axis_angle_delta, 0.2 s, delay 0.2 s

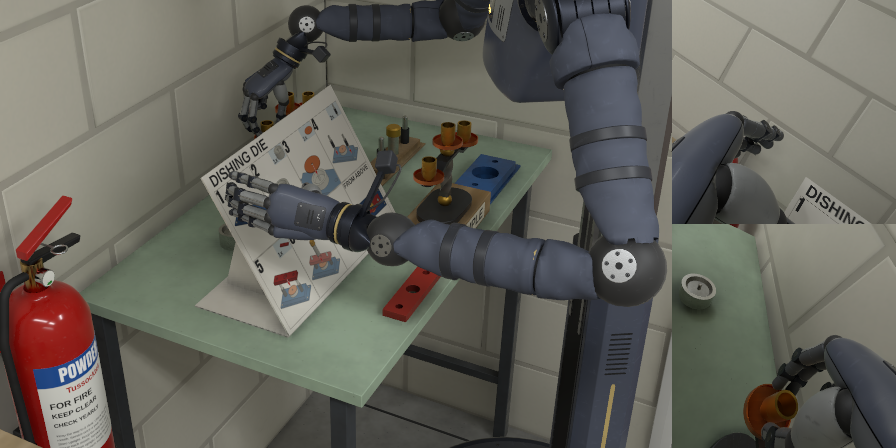R 488 -416 141, 0 -1 -100, 91 42 -1, 31, tips 15 23 124, 23 70 125, 6 70 125, -9 40 64, -21 40 58. L 476 132 303, 36 -91 -18, -90 -29 -32, 96, tips 15 12 123, 21 -106 124, 4 -106 125, -13 -107 122, -28 -104 102. Base. Camera 451 1397 989, -5 -86 -51, -100 6 -2

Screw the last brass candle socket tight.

right position: 0.1 0.0 0.2; rotation: 0.01 0.00 1.00 36.6; gripper: 1.8; thumb: 0.0 0.7 0.0; index: 0.0 -1.0 0.0; middle: 0.0 -0.4 0.0; ring: 0.0 0.0 0.2; little: 0.0 0.0 0.1
left position: 0.0 0.1 0.0; rotation: -0.86 0.51 -0.05 0.1
base: 0.0 0.0 0.0
